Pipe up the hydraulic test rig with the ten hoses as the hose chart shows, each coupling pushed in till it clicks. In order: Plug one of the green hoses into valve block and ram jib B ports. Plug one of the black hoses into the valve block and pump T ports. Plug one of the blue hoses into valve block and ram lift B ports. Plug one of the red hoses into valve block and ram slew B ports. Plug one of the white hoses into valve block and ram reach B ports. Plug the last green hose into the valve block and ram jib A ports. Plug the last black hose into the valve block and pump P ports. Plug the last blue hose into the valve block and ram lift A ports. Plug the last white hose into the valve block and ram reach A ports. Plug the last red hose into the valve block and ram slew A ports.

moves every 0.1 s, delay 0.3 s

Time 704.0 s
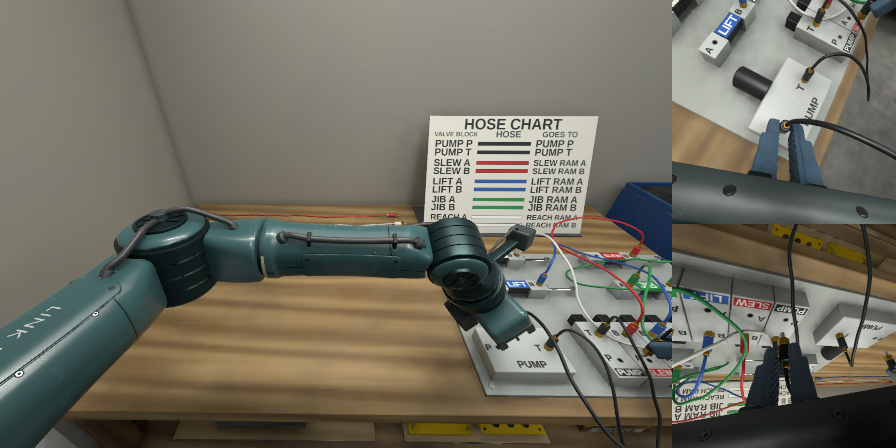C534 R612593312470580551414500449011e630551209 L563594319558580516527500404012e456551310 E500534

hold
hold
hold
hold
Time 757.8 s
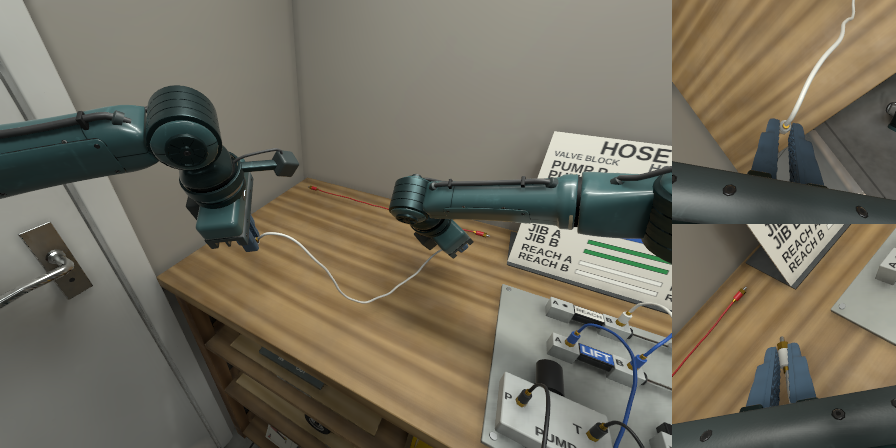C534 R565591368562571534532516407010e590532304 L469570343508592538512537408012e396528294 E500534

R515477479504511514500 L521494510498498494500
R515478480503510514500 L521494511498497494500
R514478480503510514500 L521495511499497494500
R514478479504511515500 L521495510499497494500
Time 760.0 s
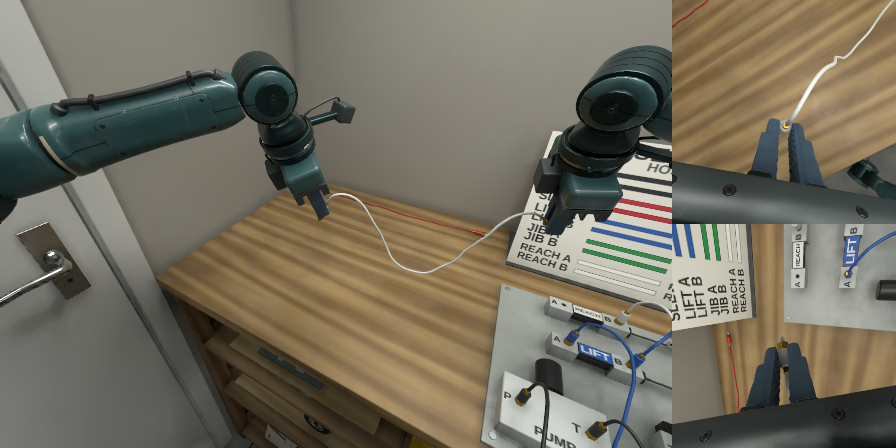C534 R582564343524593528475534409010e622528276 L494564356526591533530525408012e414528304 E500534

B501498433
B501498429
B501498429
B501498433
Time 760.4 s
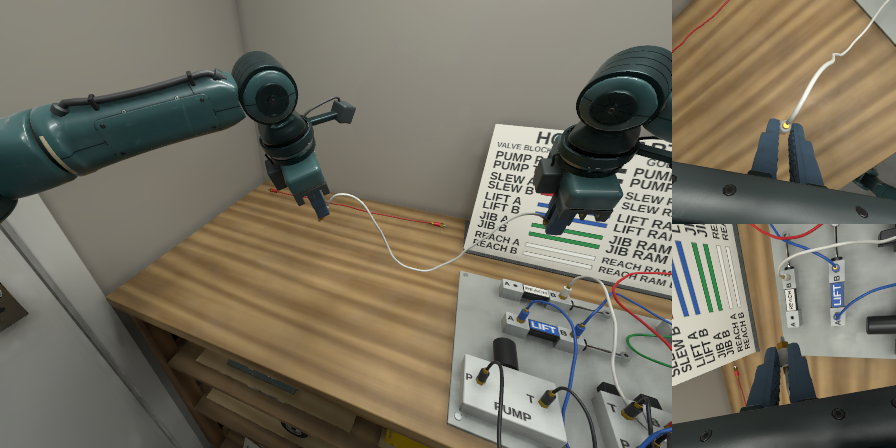C534 R582564343524593528475534409010e623529273 L494564356526591533530525408012e416528306 E500534

B501498440
B500499450
B500499462
B500499477
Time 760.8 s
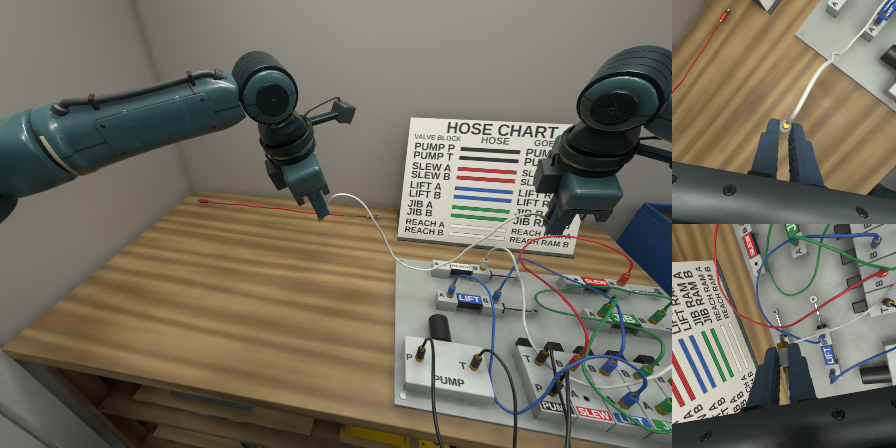C534 R582564343524593528475534409010e621529276 L494564356525591533530525408012e414528304 E500534

B501500491
hold
hold
hold
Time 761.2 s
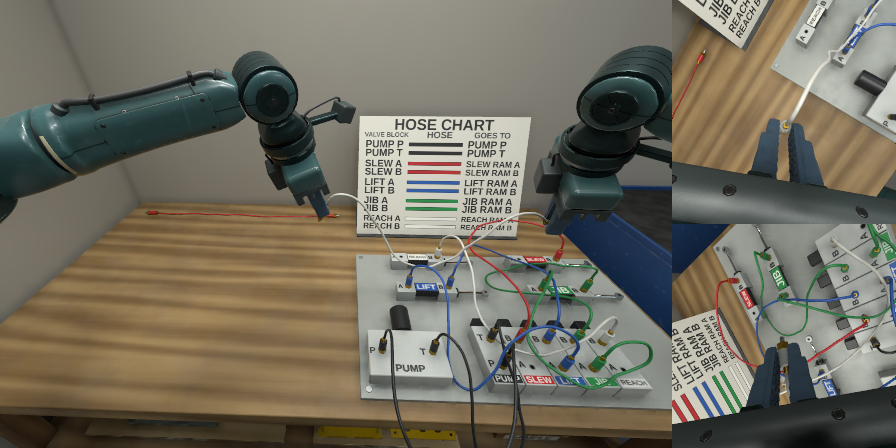C534 R582564343524593528475534409010e621529276 L494564356525591533530525408012e414528304 E500534

hold
hold
hold
R504502493501503504500 L507502503499499498500
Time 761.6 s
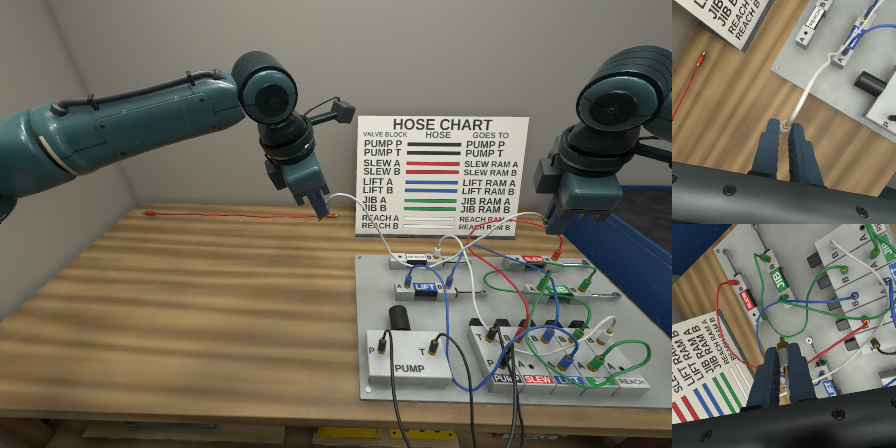C534 R582564343524593528475534409010e621529276 L494564356526591533530525408012e414528304 E500534

R509504486502506508500 L515503507499498496500
R514505480503508511500 L523505510499497494500
R516506477504509513500 L527506512498497493500
R517508475504510514500 L527508512498497492500
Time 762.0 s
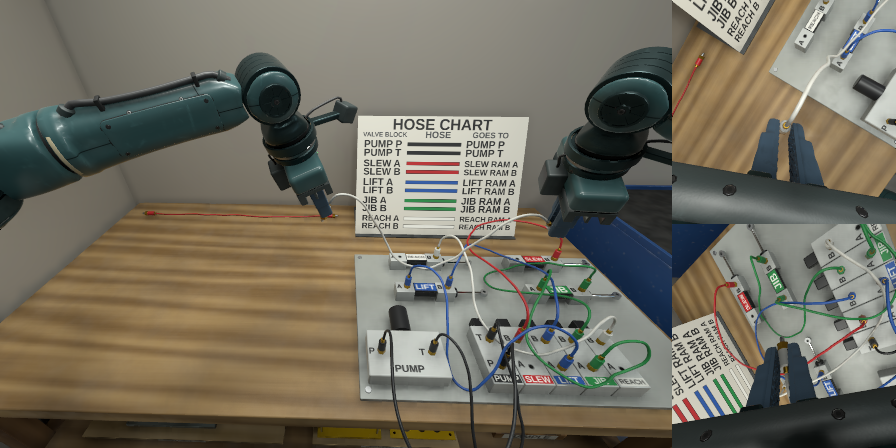C534 R584565340520594528469534411010e624530272 L497565357528591532532523408012e416529305 E500534

R517508475504510514500 L527509512498497492500
R517508475504510514500 L526510513498496493500
R517509476504510514500 L526511512498496493500
R517510477504510515500 L526513512498497493500e520508504
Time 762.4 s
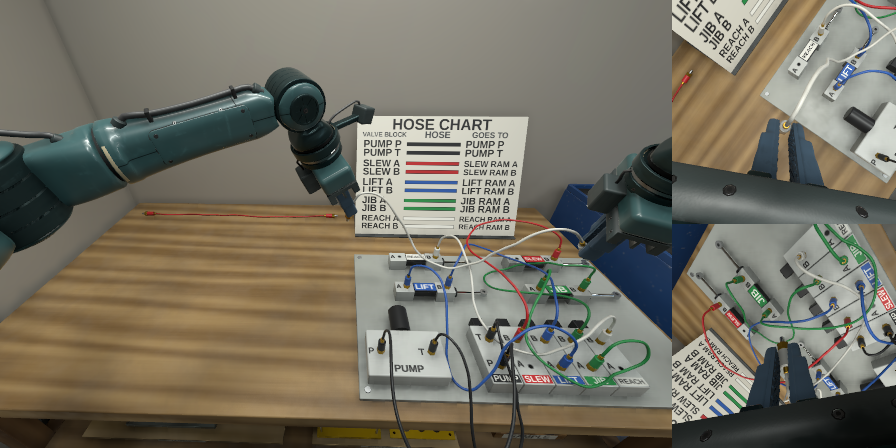C534 R591568329505594532450531419010e632537254 L508568362536588531538516409012e424533308 E500534

R517511477503510514500 L525514512499497493500
R517513477503510514500 L524516511499497493500
R517514478504510514500 L523517510498497493500
R516516479504510514500 L520520509498497494500
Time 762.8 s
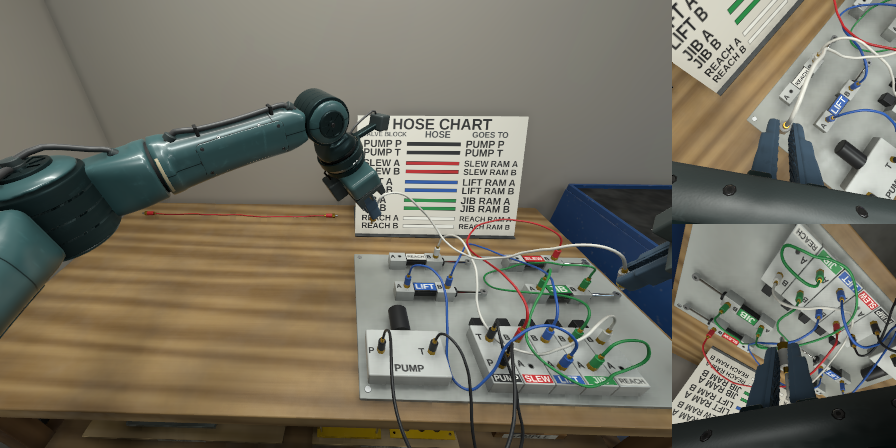C534 R598571320491592538435523428010e635541238 L518572367543585530544509411012e432536310 E500534

R516520481504510514500e489515456 L518523508499498495500
R514528485504510513500e487516463 L514526507499498496500
R512535489504510512500e487512469 L510526505
R506533496502506508500 L505522502500499498500
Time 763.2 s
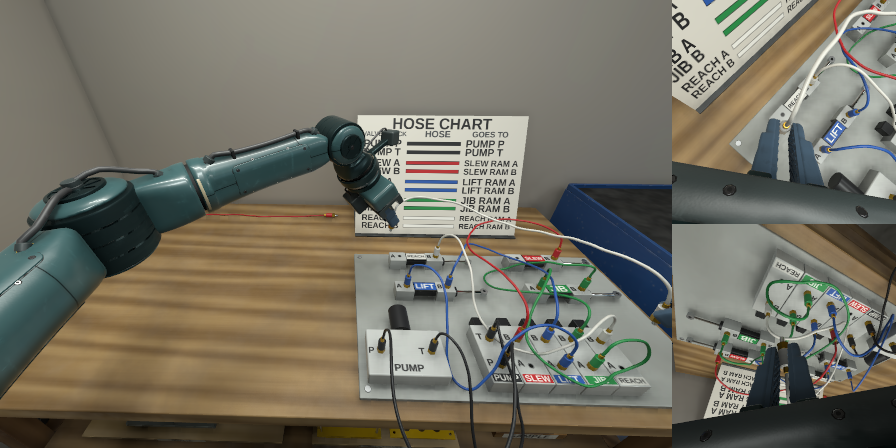C534 R605579310477586546419509442010e632549213 L529582372550581529548502412012e441544311 E500534

R502526501501503504500 L502517501
R500514502 L500509501
hold
R500500500
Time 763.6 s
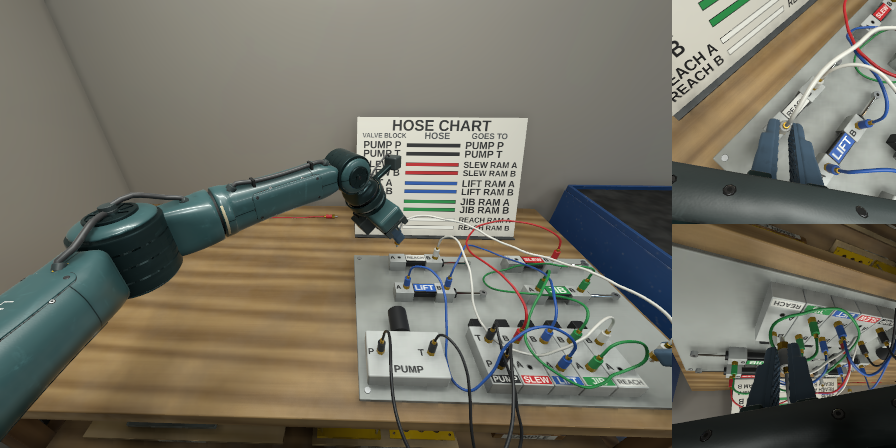C534 R608592308470581551414500450010e628553205 L532592373552580530550500413012e444549311 E500534

hold
hold
hold
hold
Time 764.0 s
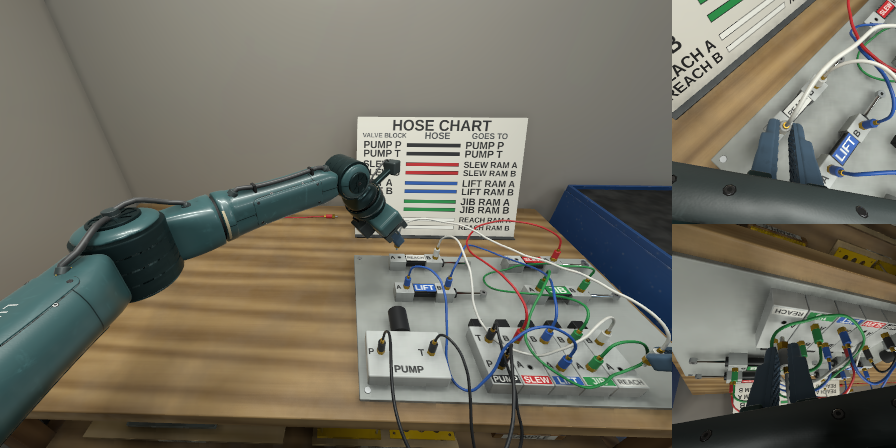C534 R608595308471580552413500450010e628552205 L532593374552580530550500413012e444551311 E500534

R499499500
hold
hold
hold
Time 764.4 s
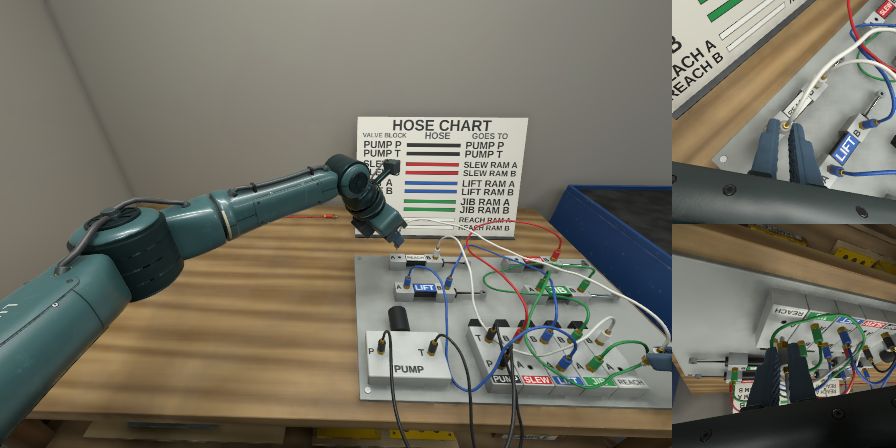C534 R608595308471580552413500450010e628552205 L532593374552580530550500413012e444551311 E500534

hold
R497502504 L503506501
R493505507 L506511503
R494509507 L507512503
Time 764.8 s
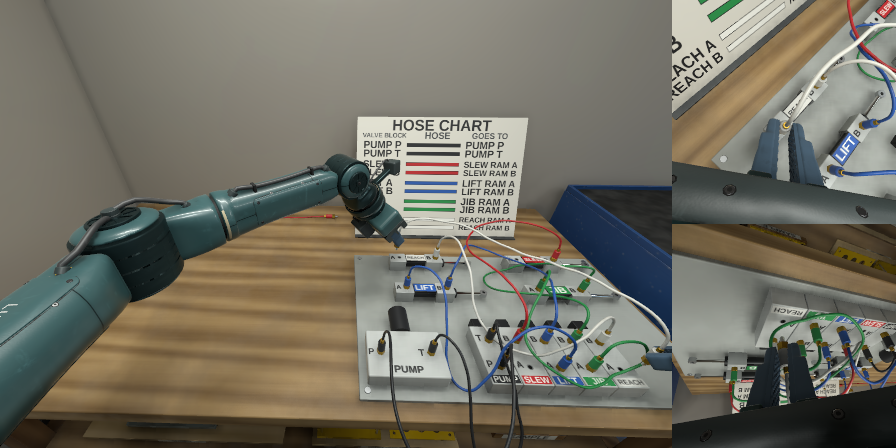C534 R608594308471580552413500450010e628552205 L532593374552580530550500413012e444551311 E500534

R497511504 L505510502
R499511501 L502508501
R500510499 L500506501
R500506495 L500506500
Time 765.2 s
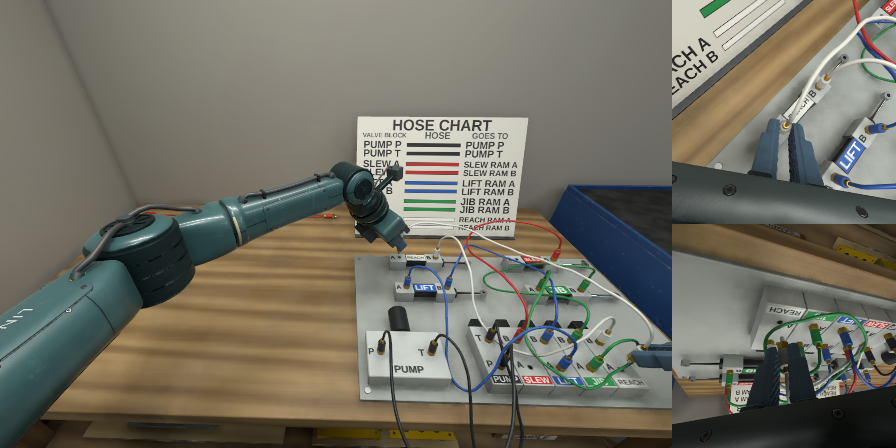C534 R606597311470580552413500450010e630552207 L534597375552580529550500413012e447553310 E500534

R500502490 L500505500
R500500487 L500503500
R501500489e494506487
Re497505494
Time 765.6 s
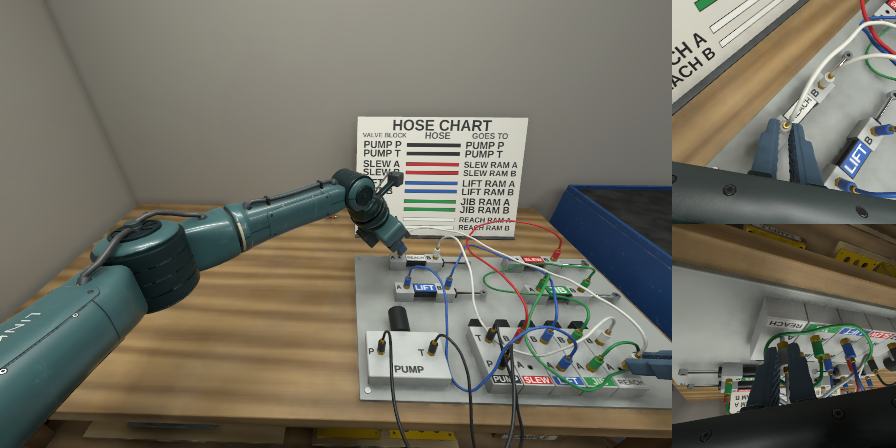C534 R606601310471580552413500450010e630551207 L534600375552580530550500413012e448554310 E500534

R500500501
R500500508
R500499513
R500499511 L500502500
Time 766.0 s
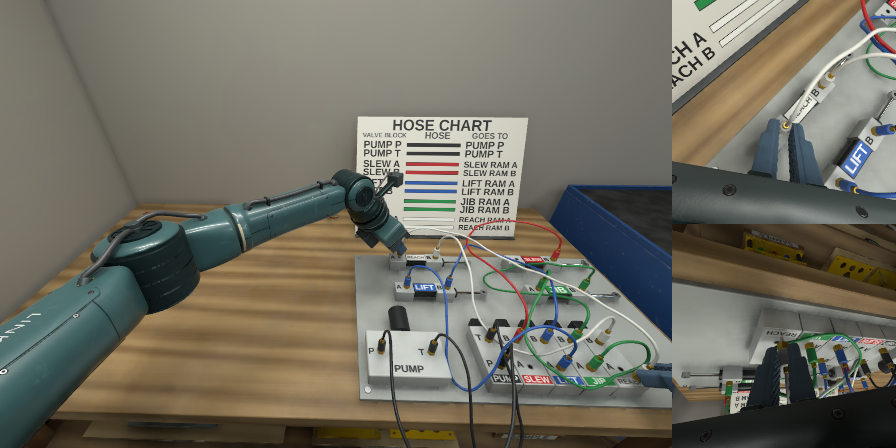C534 R606600306470580552413500450010e628552203 L534600375552580530550500413012e448554310 E500534

R500500507
R500502503
R500504501
R501505500
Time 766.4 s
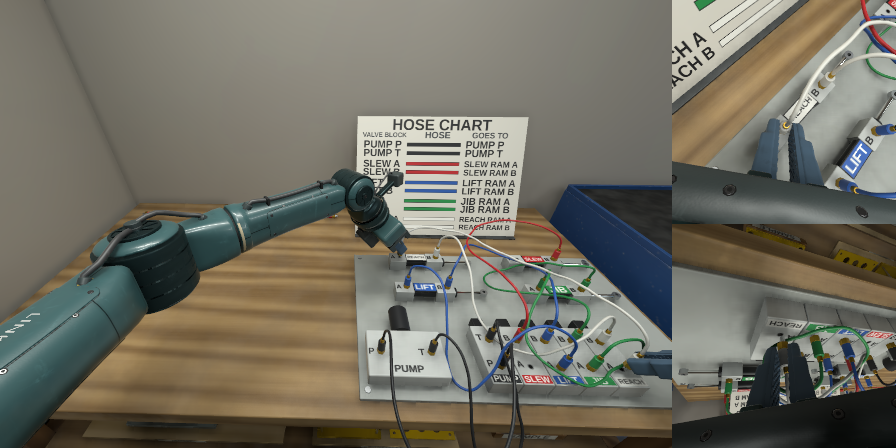C534 R606600311470580552413500450010e630551207 L534600375552580530550500413012e448554310 E500534

R501505500
hold
hold
R500496499
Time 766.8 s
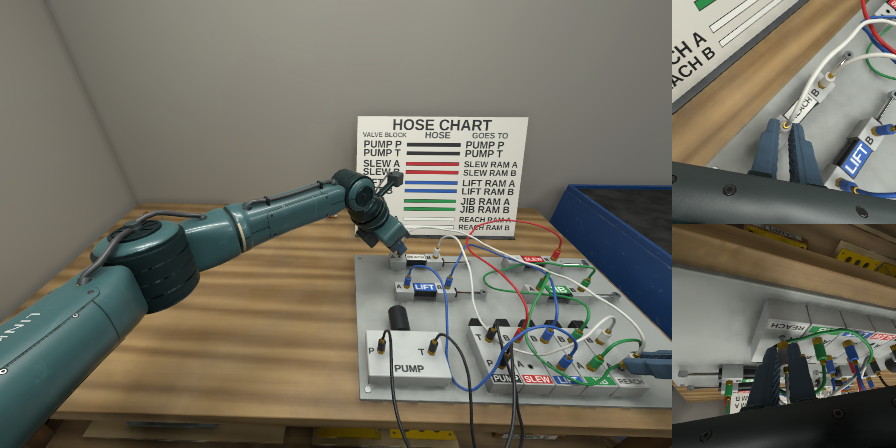C534 R606602311470580552413500450010e630551208 L534600375552580530550500413012e448554310 E500534

R499489498
R500479495500503500500
R502471492500506500500e495503489
R501467494500509500500e496503492
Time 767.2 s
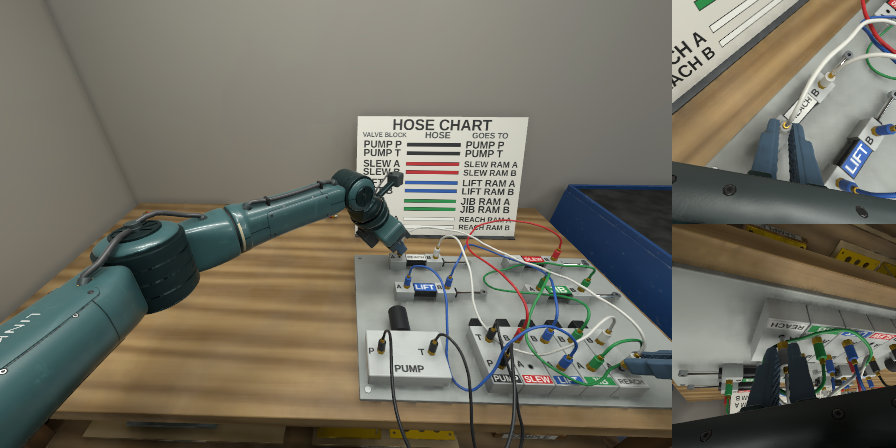C534 R606600310471580552413500450010e630551207 L534600375552580530550500413012e448554310 E500534

R499468501500510501500e500502500
R498474511500511501500
R497484519500511500500
R497498523500510500500
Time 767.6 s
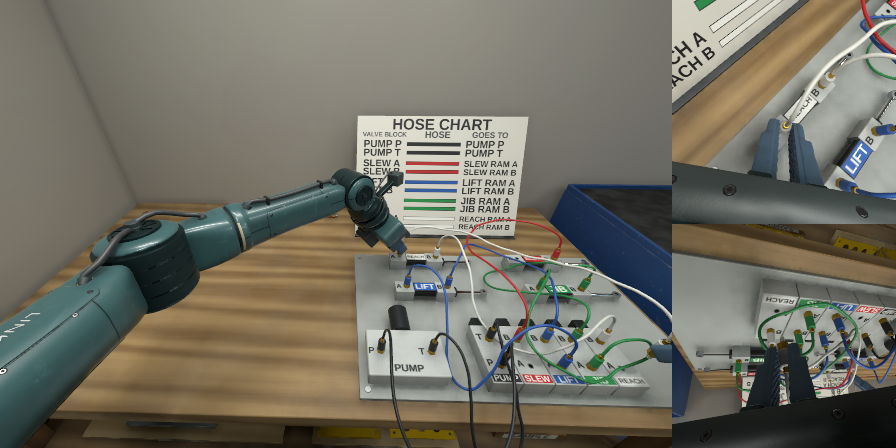C534 R606586308477580555408500462010e628552204 L534599375552580530550500413012e448554310 E500534

R498510522500509500500
R499521514500506500500
R500526504500504500500
R501524497
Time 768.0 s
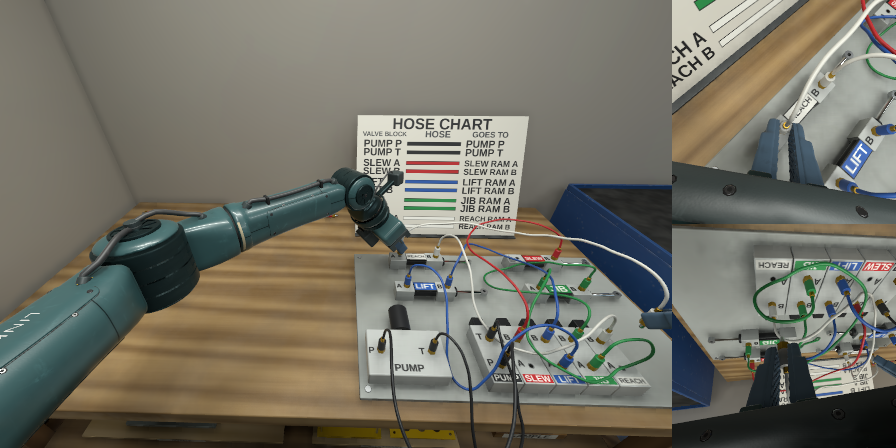C534 R605584317486581558403500476010e632548213 L534599375552580530550500413012e448554310 E500534

R501519493
R501514488e495505487
R501510484
R500508485
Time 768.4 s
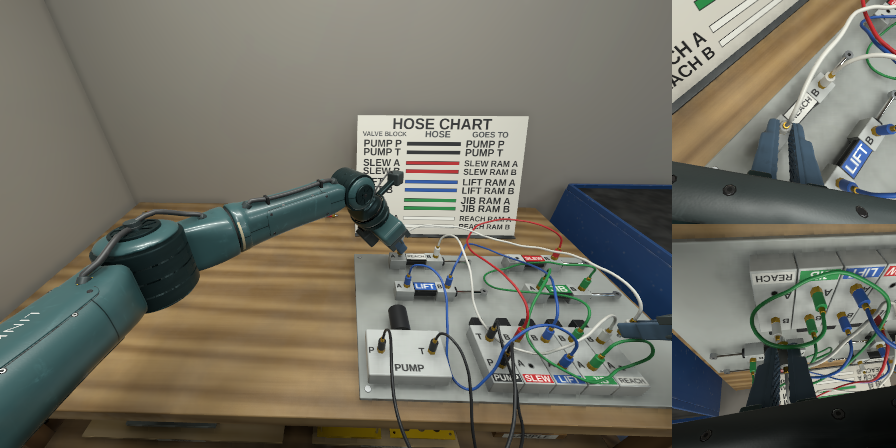C534 R605594317488581558402500480010e632547212 L534599375552580530550500413012e448554310 E500534

R500506487
R500503493
hold
hold
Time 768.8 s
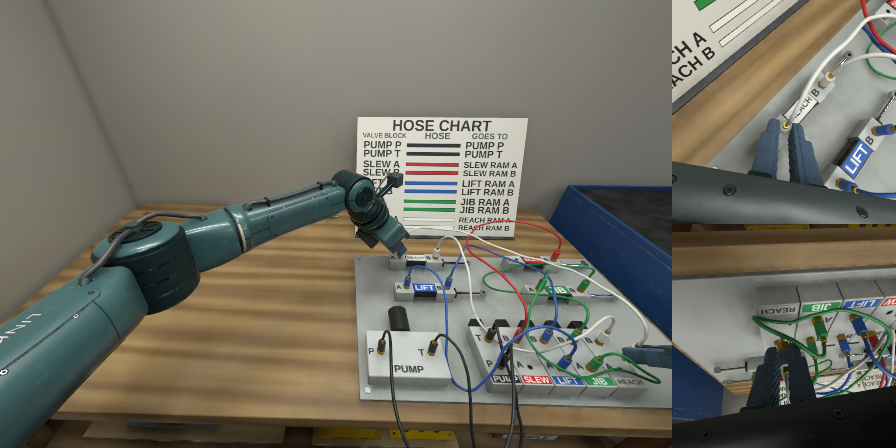C534 R605598311488580558402500480010e630550207 L534600375552580530550500413012e448555310 E500534

hold
R499503504
R497506508
R498508506
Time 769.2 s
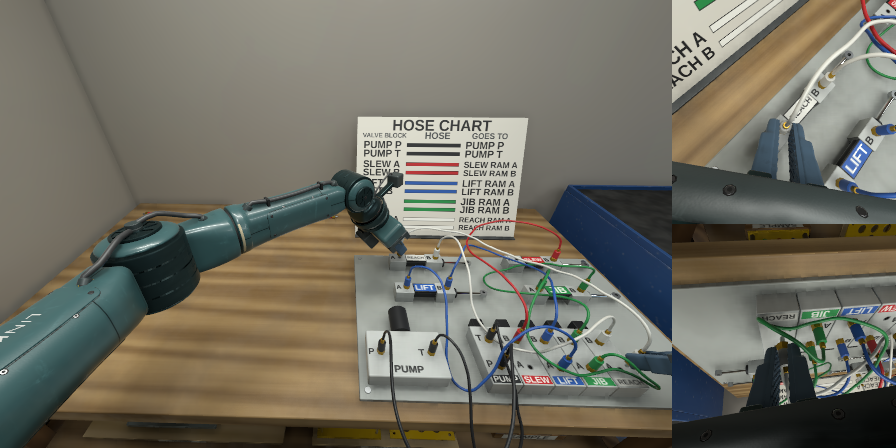C534 R605598310488580558402500480010e629550205 L534600375552580530550500413012e448555310 E500534

R500508502
R500505498
R500502495
R501500492
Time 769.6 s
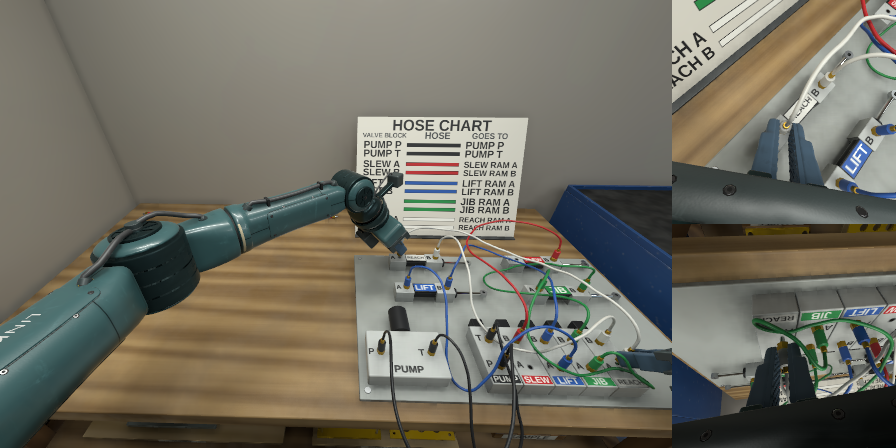C534 R605601312488581558402500480010e630549208 L534600375552580530550500413012e448555310 E500534

R502500491
R502500491
R502500492
R502500495
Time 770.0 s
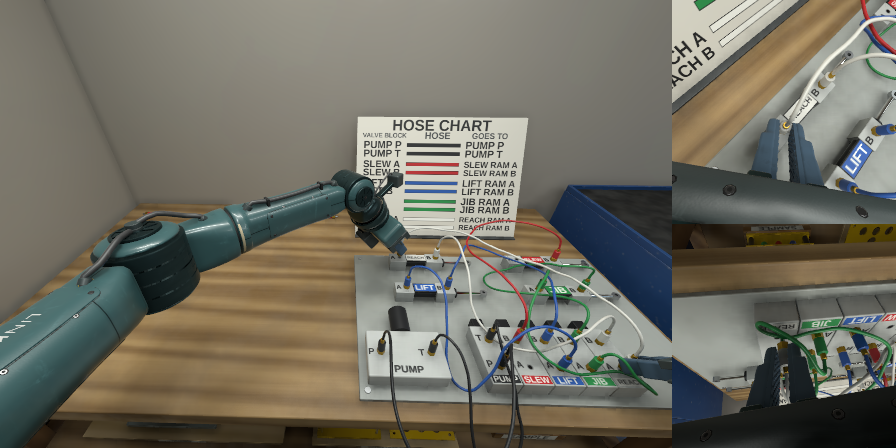C534 R605601309488580558402500480010e629549204 L534600375552580530550500413012e448555310 E500534

R501500500
R501499506
R502498510e504504511
R501498510e504504510
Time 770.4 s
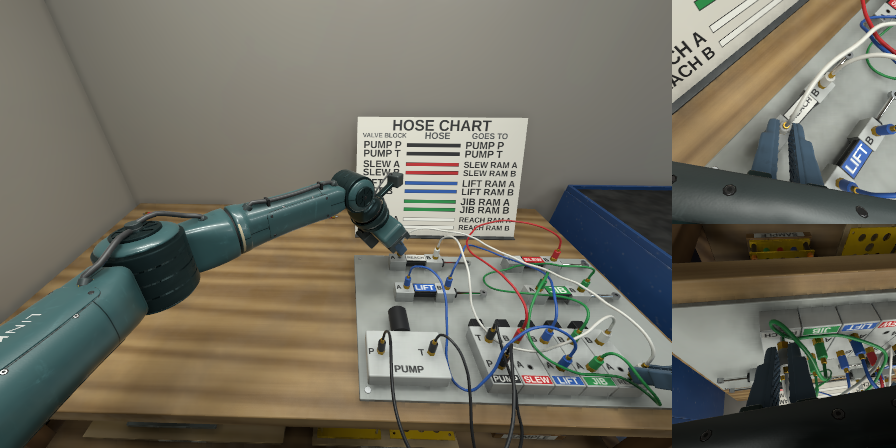C534 R606601307488580558402500480010e628549202 L534600375552580530550500413012e448555310 E500534

R500500506e503499505
R500502503e501500504
R500503501e500501502
R500504501
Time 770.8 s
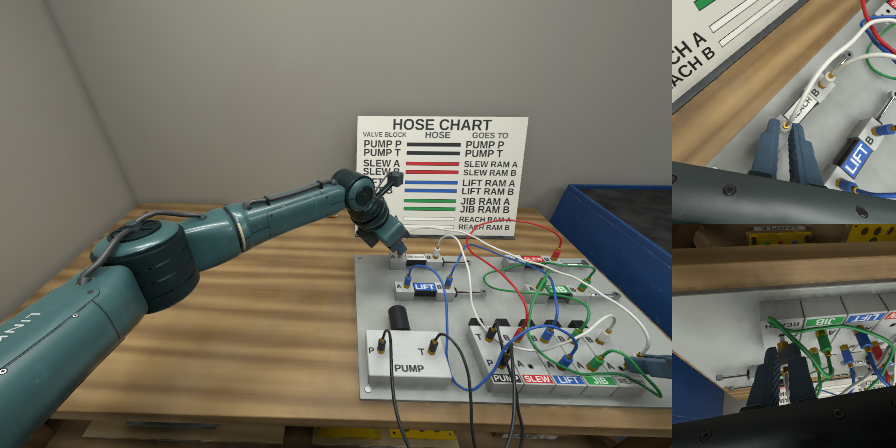C534 R606600310488581558402500480010e629549205 L534599375552580530550500413012e448554310 E500534

R500505500
hold
hold
hold
